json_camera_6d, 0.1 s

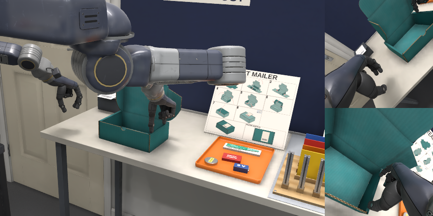R -15 59 1209, -5 94 33, 48 -27 84, 52, tips 15 1 124, 15 92 125, 6 43 75, -10 40 66, -22 39 59. L -338 -4 1255, 0 92 40, -67 30 -68, 33, tips 15 -22 125, 24 -71 125, 6 -71 125, -10 -40 66, -21 -39 60. Base. Camera 1344, 5 -94 -33
{"right": {"position": [-0.015, 0.059, 1.209], "rotation": [-0.879, -0.197, 0.435, 0.476, -0.274, 0.836], "gripper": 0.052, "thumb": [0.015, 0.001, 0.124], "index": [0.015, 0.092, 0.125], "middle": [0.006, 0.043, 0.075], "ring": [-0.010, 0.040, 0.066], "little": [-0.022, 0.039, 0.059]}, "left": {"position": [-0.338, -0.004, 1.255], "rotation": [0.742, 0.267, -0.615, -0.671, 0.301, -0.678], "gripper": 0.033, "thumb": [0.015, -0.022, 0.125], "index": [0.024, -0.071, 0.125], "middle": [0.006, -0.071, 0.125], "ring": [-0.010, -0.040, 0.066], "little": [-0.021, -0.039, 0.060]}, "base": [0.000, 0.000, 0.000]}

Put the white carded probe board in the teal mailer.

{"right": {"position": [-0.015, 0.070, 1.209], "rotation": [-0.878, -0.193, 0.437, 0.476, -0.271, 0.837], "gripper": 0.017, "thumb": [0.016, 0.030, 0.122], "index": [0.017, 0.067, 0.124], "middle": [0.006, 0.043, 0.072], "ring": [-0.010, 0.040, 0.063], "little": [-0.021, 0.039, 0.056]}, "left": {"position": [-0.338, -0.004, 1.255], "rotation": [0.742, 0.267, -0.615, -0.671, 0.300, -0.678], "gripper": 0.034, "thumb": [0.015, -0.023, 0.125], "index": [0.024, -0.071, 0.125], "middle": [0.006, -0.071, 0.125], "ring": [-0.010, -0.040, 0.066], "little": [-0.022, -0.039, 0.060]}, "base": [0.000, 0.000, 0.000]}
